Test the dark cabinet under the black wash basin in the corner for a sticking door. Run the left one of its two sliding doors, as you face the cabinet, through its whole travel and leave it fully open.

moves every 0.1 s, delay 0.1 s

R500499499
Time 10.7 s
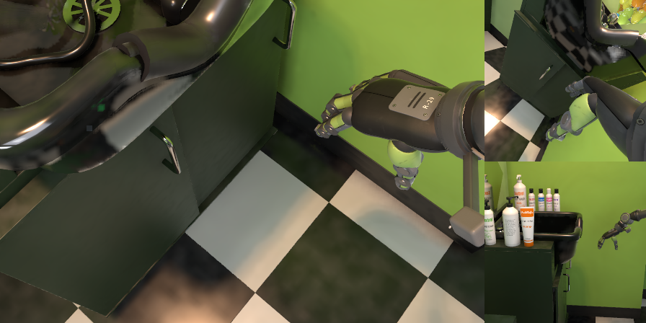C567 R538624308500600500424500565084t516498613i525600610m507602614r489602610l471598591e594555229

R498502500500502502500t500506500i500495502m500494500r500494501l501496502
R495506501499504504500t500512500i500490503m500488500r500489501l501492504
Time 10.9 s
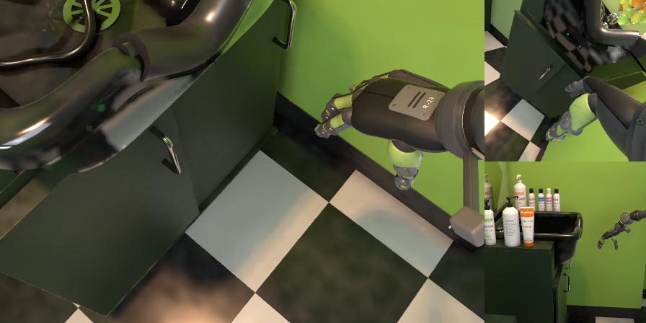C567 R538624308500600500424500565084t516498613i525600610m507602614r489602610l471597591e595555229

R490511502499508508500i500490503m500488500r500488501e507497512
R486515502498512512500t500510500i500490502m500488500r500488500l500493503
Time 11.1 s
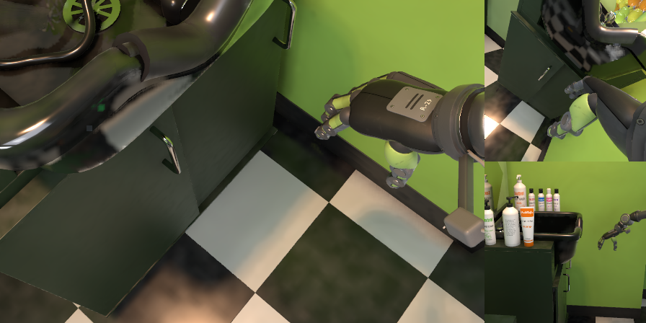C567 R537626308497600499426498567072t516506614i525594612m507594614r489593611l471592594e595555230

R483518503498514515500t500511500i500489502m500488500r500489500l500492503
R482519503498514516500t500510500i500490501m500495500r500495500l500492503
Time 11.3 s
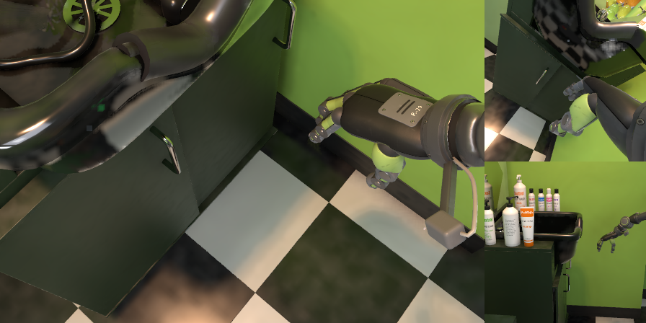C567 R534629309488599499432493573061t516511614i525588613m506588614r489587611l471589595e596554233

R483518503498513515500i500498500m500495500r500496500
R486516503498512513500t500502500i500497500l501498501
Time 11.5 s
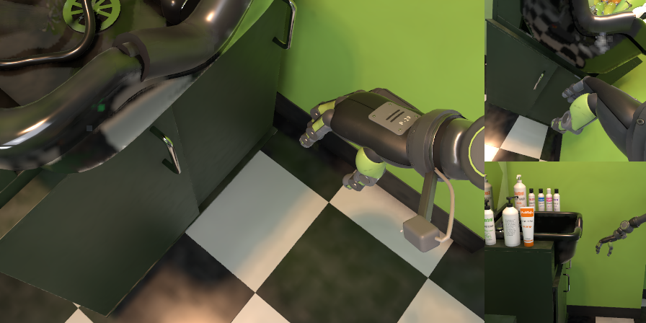C567 R530633309478597499440487579049t516517614i525582614m506583614r489583611l471584597e598553237

R488514502499511511500t500499500i500503500m500499500l501498500
R489512502499510510500t501510498i500496500m500497499
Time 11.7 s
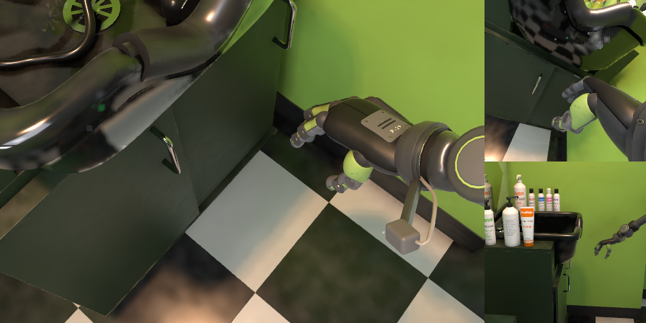C567 R527636310470595499448484584047t516519614i525582613m506581614r489581611l472582598e601553244

R488513501499510510500t500502500i500502500m500499500
R486515502498511512500i499500500
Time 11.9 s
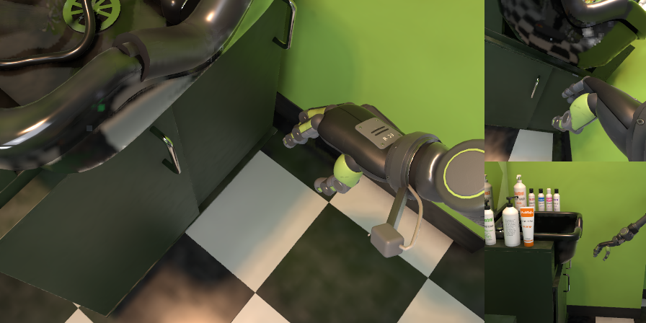C567 R525638311464593501455481587043t517522613i525581614m506580614r489581611l473579598e606555253

R484518502498513514500t500510498i500497500m500497500
R483518503498514515500t500498500i500497500m500501500
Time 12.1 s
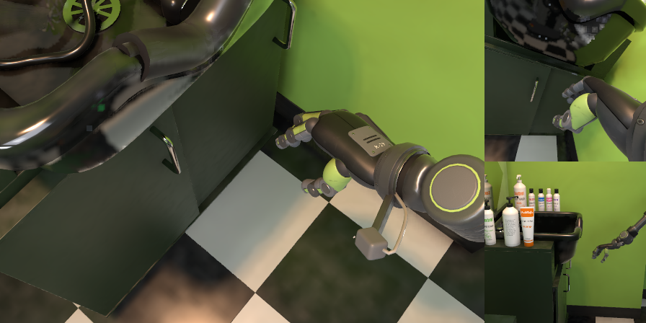C567 R522641311457590503463480591044t516522613i525583614m506580614r489581611l473578598e609558262

R482519503498514516500m500501500
R481519503498515516500
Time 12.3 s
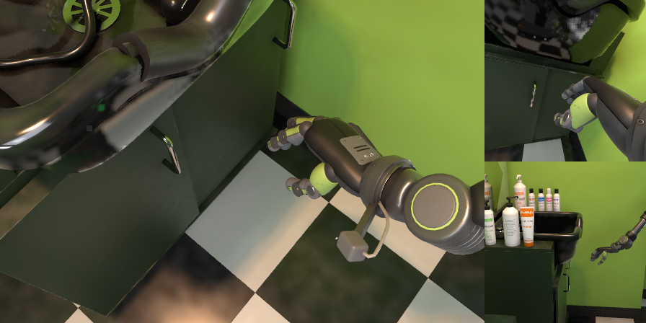C567 R519645312449586506474478594038t516525613i525579614m506579614r489581611l473578598e610564271

R481521503498515516500
R481520502498515516500
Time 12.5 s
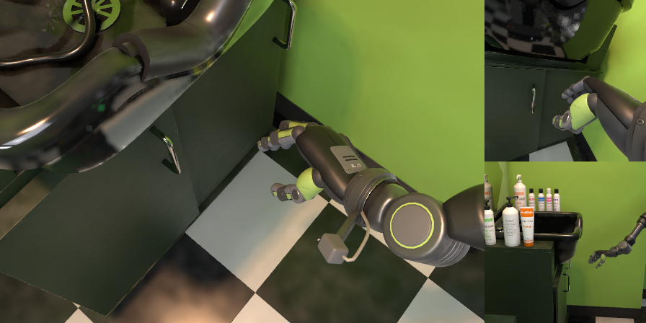C567 R515648313441580510486477596043t516521613i525580614m506580614r489581611l473578598e607569276

R481521501498514516500
R481520502498514516500
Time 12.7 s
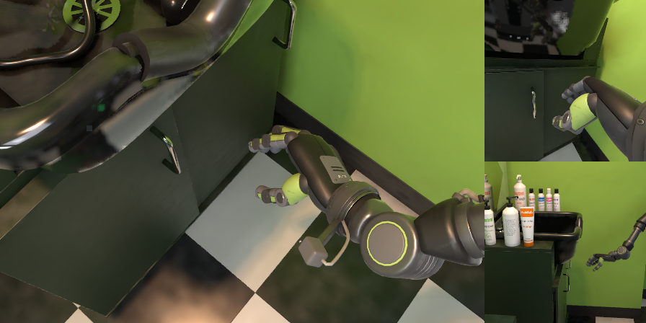C567 R511652314434574515498477597044t516520613i525580614m506581614r489581611l473578598e602575279

R481521502498515516500
R481521502498515516500
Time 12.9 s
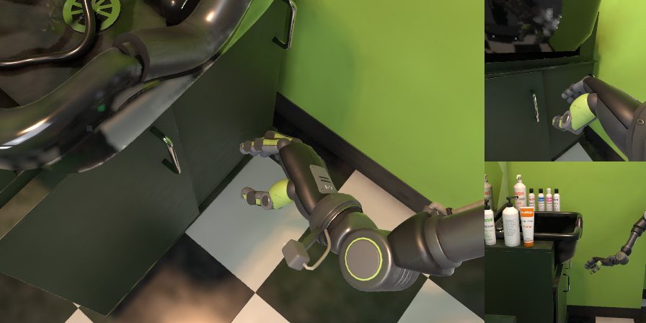C567 R507656314428567521509479597044t516520613i525580614m506581614r489581611l473578598e597580281

R481521501498515516500
R481520502498514515500
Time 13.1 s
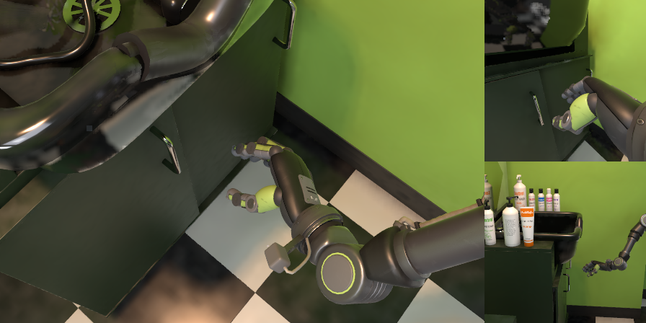C567 R503660315424559528521482596044t516520613i525580614m506581614r489581611l473578598e591587281

R481520502498515516500
R481520502498515516500
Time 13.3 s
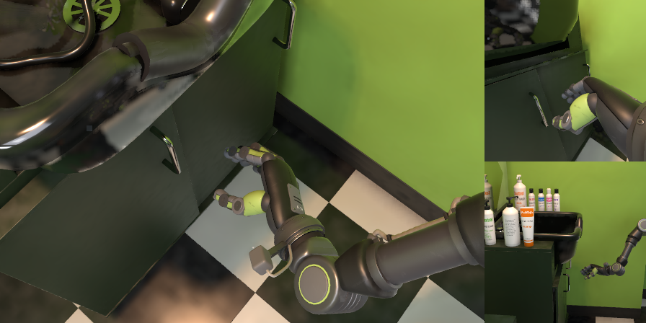C567 R500664316422552534532486594044t516520613i525580614m506581614r489581611l473578598e585593281

R482519501498514515500
R485516501498512512500
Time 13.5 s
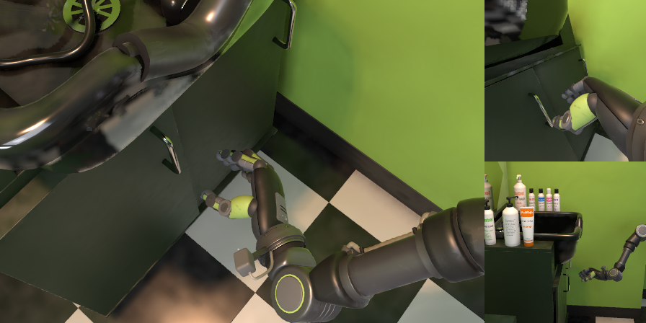C567 R496668317420544541542492590044t516520613i525580614m506581614r489581611l473578598e580600279

R488512500499509510500
R491508500499506507500
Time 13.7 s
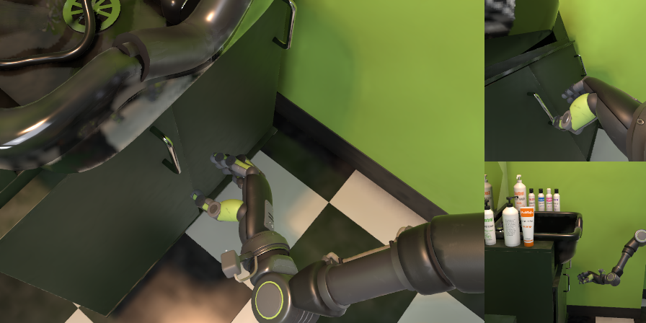C567 R493671317421538547550496587044t516520613i525580614m506581614r489581611l473578598e576607276

R495505500499504505500
hold
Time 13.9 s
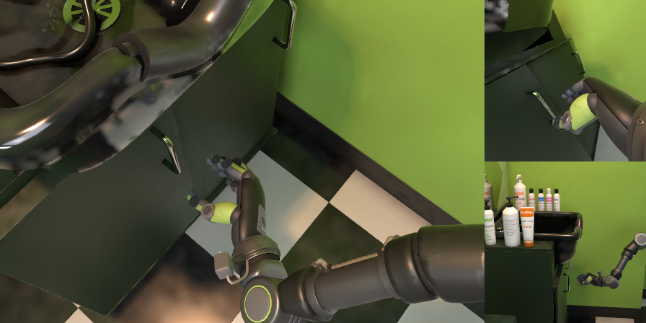C567 R491672317421535550553499585044t516520613i525580614m506581614r489581611l473578598e573611274

hold
hold
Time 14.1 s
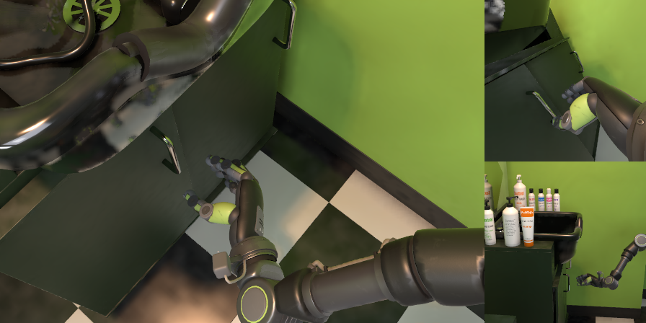C567 R491673317421534551554501584044t516520613i525580614m506581614r489581611l473578598e573613273

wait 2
R500498499
R500497499
hold
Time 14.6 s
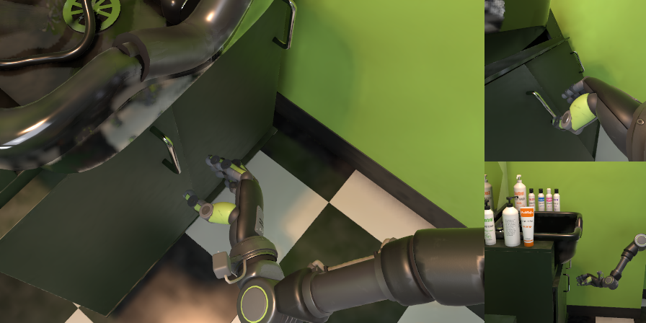C567 R491673317421534550554500584044t516520613i525580614m506581614r489581611l473578598e573612273

hold
hold
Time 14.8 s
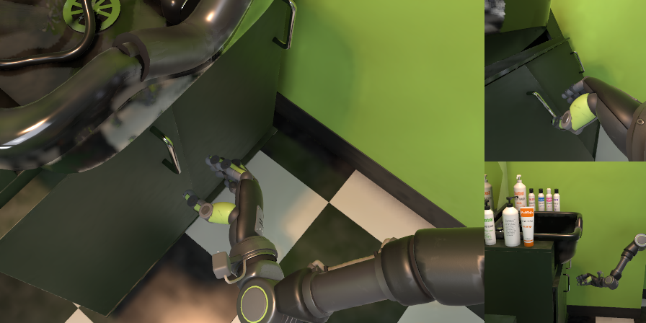C567 R491673317421534550554500584044t516520613i525580614m506581614r489581611l473578598e573612273

R492501506t500503500i500501500m500497500r500497500l499496501
R484503513t500505500i500500501m500495500r500495500l499494501
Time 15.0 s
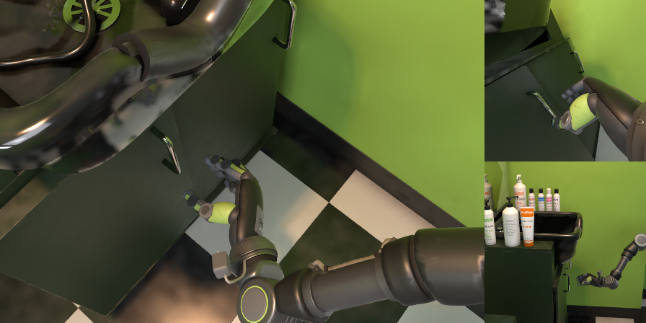C567 R491672317421534550554500584044t516520613i525580614m506581614r489581611l473578598e573612273

R477504518m500495500r500495500
R477504518t500504500i500498500m500495500r500495500l500496500
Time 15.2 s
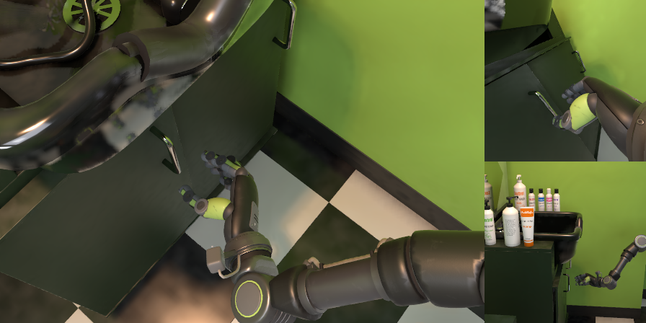C567 R488673320421534551554500584041t516522613i525581614m506578614r489579611l472575599e571615272

R480503516t500503500i500495500m500495500r500495500l500497500
R485502512t500503500i500494500m500495500r500495500l500499500
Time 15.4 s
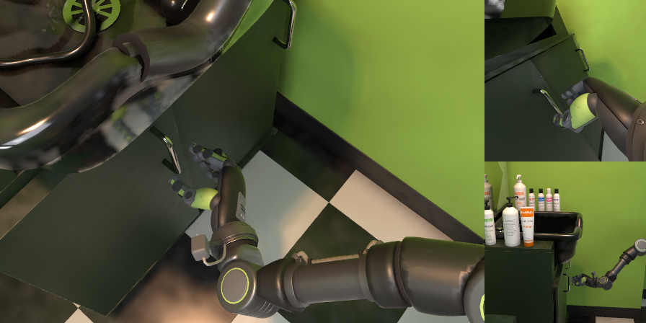C567 R484674324421534551554500584036t516525613i525578614m506575614r489576611l472572599e569620268

R490500508t500503500i500494500m500495500r500495500l500501500
R494500504t500504500i500494500m500495500r500495500
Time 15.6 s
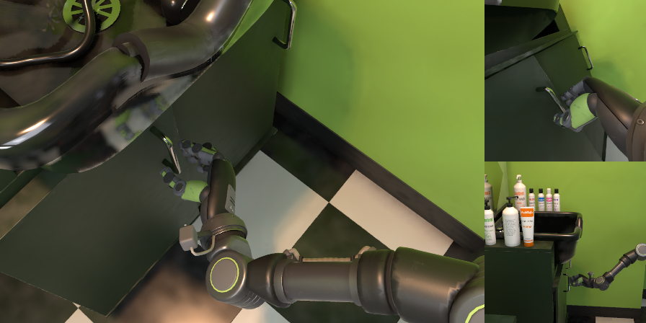C567 R481675326421534551554500584032t517526613i525575614m506573614r489573611l472571599e568625264

Rt500504500m500495500r500495500
Rt500504500i500496500m500495500r500495500
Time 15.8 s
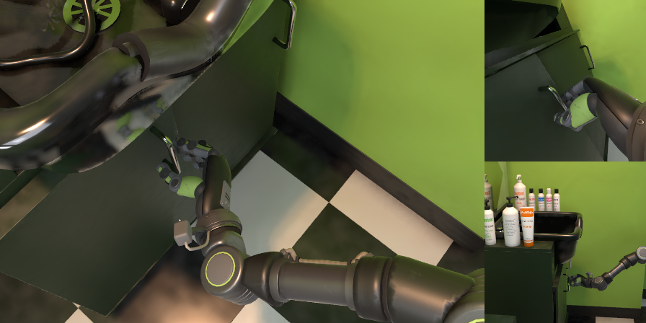C567 R479675327421534551554500584027t517528613i525571614m506570614r489570611l472571599e567628262

Rt500504500i500497500m500495500r500495500
R501499500t500504500i500496500m500495500r500494500
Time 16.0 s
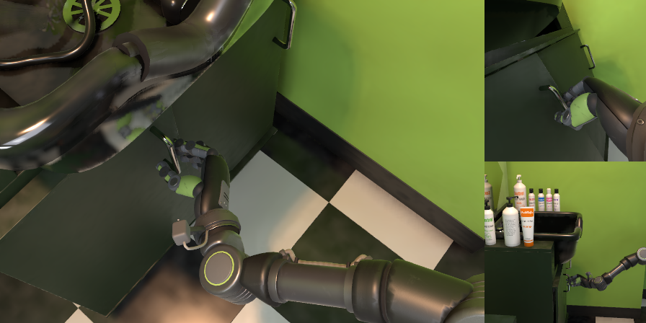C567 R479675328421534550554500584022t517530613i525568614m506567614r489567611l472572599e567629261

R502499501t500504500i500495499m500495500r500494500
R504499504t500504500i500495499m500494500r500494500l500505500
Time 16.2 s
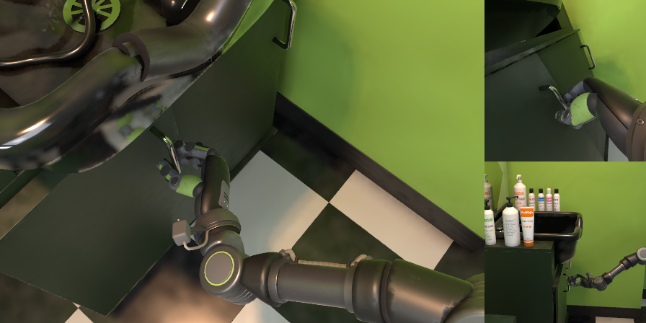C567 R479675328421534550554500584016t517533613i525566613m506564615r489564611l472572599e567629261

R508499509t500504500i500495499m500499500r500494500
R513499515t500505500i501495499r500495500
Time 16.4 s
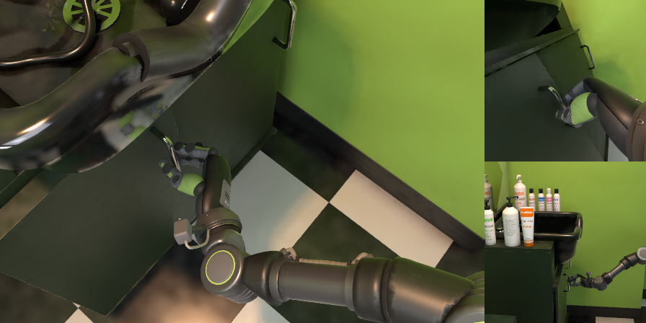C567 R479675328421534550554500584010t517535613i524560612m506561615r489560612l472573599e567628262

R521499524t500504499i500499500m500498499r500495500l500502500
R528499532t501512496i500498499m500496499
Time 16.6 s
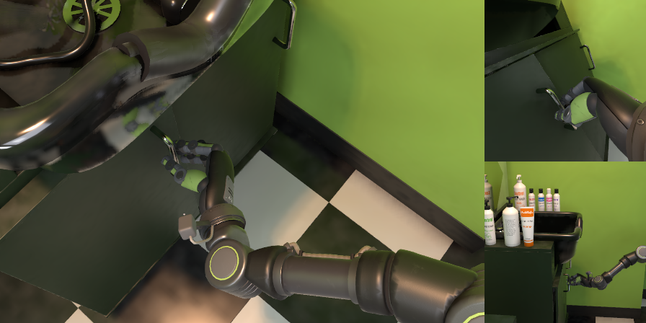C567 R481675330420534550553500585011t516532615i525558612m506560615r489557612l472576599e568626265

R534499540t502519493i499495499m500494498
R538499545t502524491i499493498m500495498l500499500
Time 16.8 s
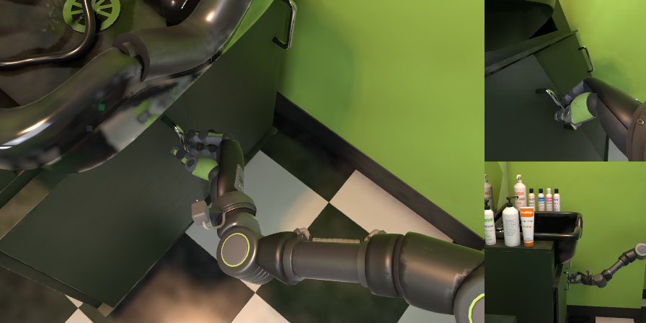C567 R485675335421534550553500585009t516533614i525557611m506559614r489555612l472577599e571624269

R541499548t502521491r500498499
R542499549i499493498m499495499r500496498
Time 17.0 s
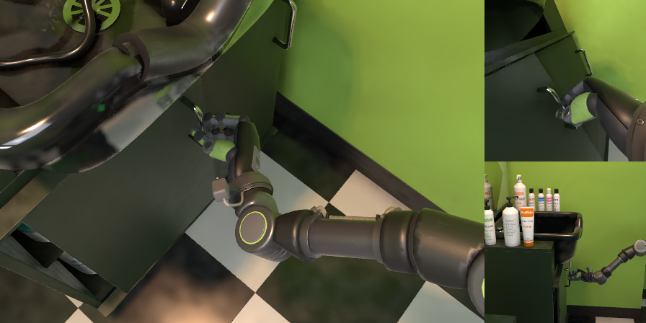C567 R490675341421534550554500584005t517535613i525556611m506557614r489554612l472577599e575621275

R542499548r500495498l500501500
R541499546l500502500
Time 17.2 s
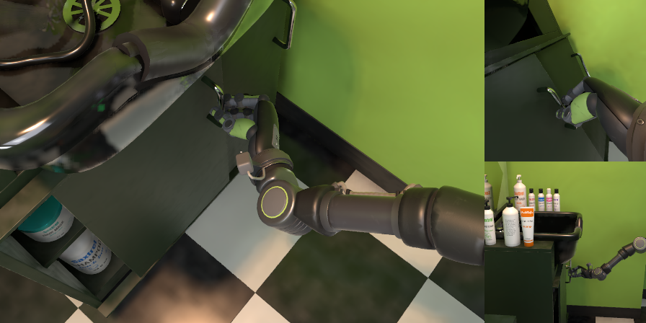C567 R499675352421534550554500584004t516536613i525555611m506557614r489554612l472576599e579620279

R536499540m500496498r500497499
R531499534l501500500
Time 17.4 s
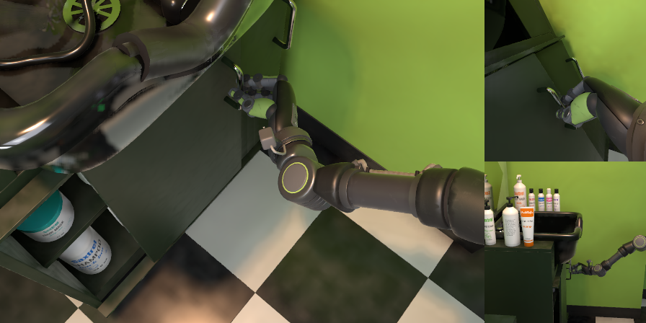C567 R507675361420534550553500585004t516535613i525555611m506556614r489554611l471577599e583619282

R523499524
R518499519
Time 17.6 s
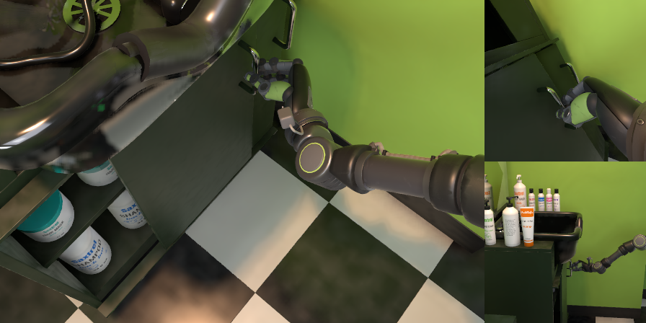C567 R512675368420534550553500585004t516536613i525555611m506556614r489554612l472578598e586619284

R513499513
R511498510
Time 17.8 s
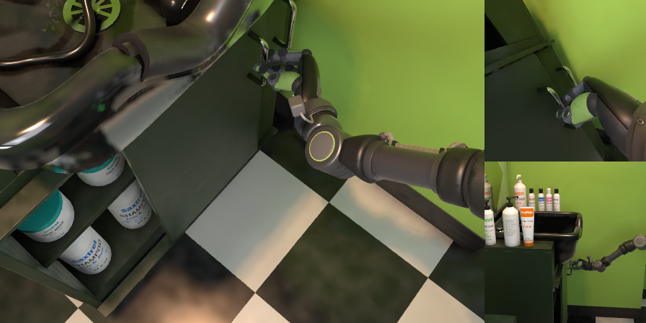C567 R516675371421534550553500585004t516536613i525555611m506557614r489554612l472577598e587620285

R509499507
R507499506
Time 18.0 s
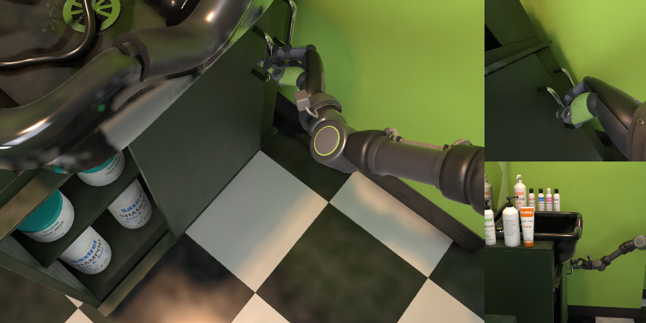C567 R517675373421534550553500585004t516536613i525555611m506557614r489554612l472577599e588620285

R505499503
hold
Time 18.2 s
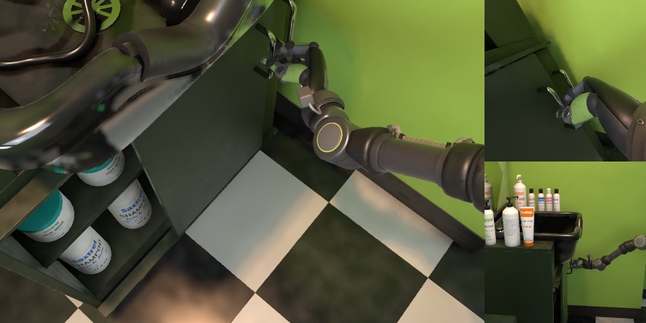C567 R518675375421534550554500584004t516536613i525555611m506557614r489554612l472577599e589621286

hold
Rt502515495i499495498m500496498l500499500
R502499500t501505499i500498500m500499500r500499500l500499500
Rt500499500i500501500m500501500r500501500l500501500
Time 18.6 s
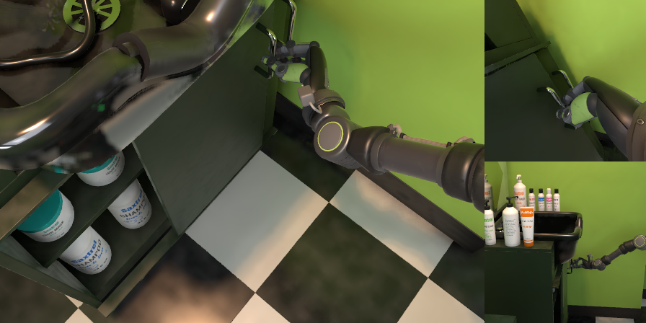C567 R518675375421534550554500584004t516535613i525555611m506556614r489554612l472577599e589621286

R501498499m500502500r500502500l500503500
R501499498t500499499i500503501m500503500r500504500l500503499
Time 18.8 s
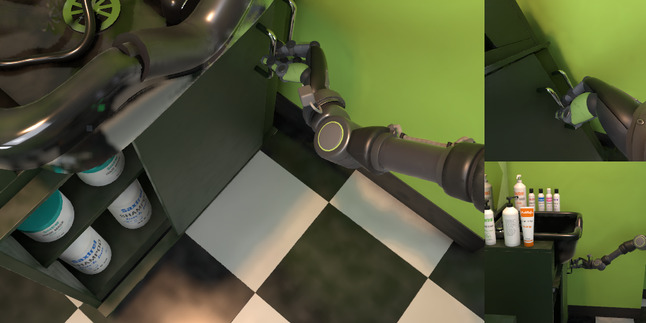C567 R519675375421534550554500584006t517534614i525555611m506557614r489554612l472576599e589621286

R502499496t500499499i500504501m500503500r500504500l500503499
R505499494t500496499i500509502m500508500r500507500l500506499
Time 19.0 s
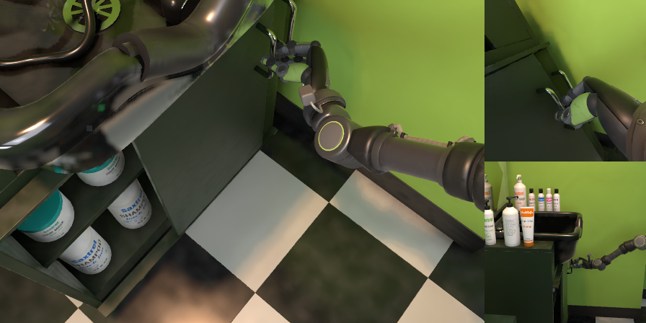C567 R519675375421534551554501584008t517532614i525555611m506558614r489555611l472578598e589621286

R508498491t500490500i500519503m500513500r500517500l499511497
R515498484t500486500i500527502m500514500r500521500l499514495
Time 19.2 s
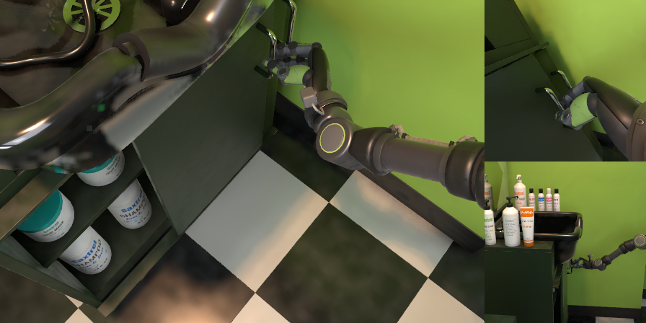C567 R519675374421534550554500584011t517532613i525557611m506559614r489557611l473578598e590619286

R521497477i500520501m500515500r500515500
R526495467t500494500i500509500r500511500
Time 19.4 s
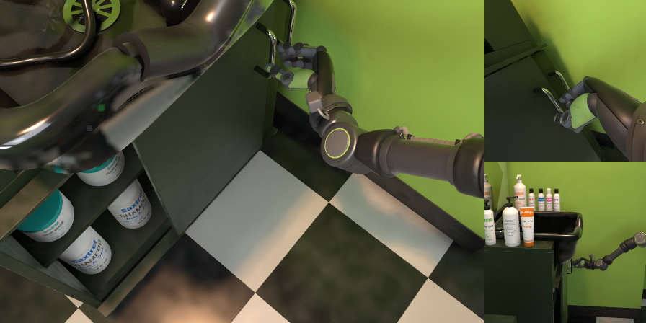C567 R522675371421534550554500584030t517524613i525571614m506570614r489570612l472586596e592616288

R527494460t499500500l500502499
R524492456t500501500m500503500r500503500l500501500e528478508
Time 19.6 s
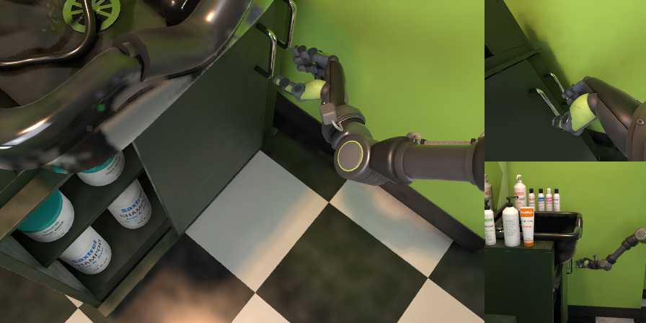C567 R525675368421534551554500584043t517519613i525580614m506576614r489577612l472589595e597610290

R520492458l500499500
R514493465l500499501
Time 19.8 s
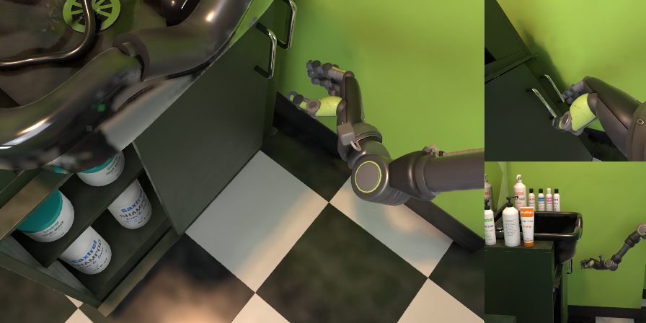C567 R532673358421534551554500584045t516519613i525581614m506580614r489580612l472589595e602605292

R509494474l500497501
R504496485l500496502
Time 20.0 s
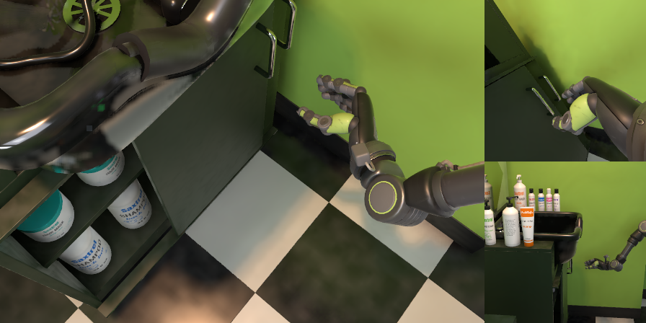C567 R534672352421534551554501584045t516519613i525580614m506580614r489580612l472589595e606602292

hold
Rl500497501
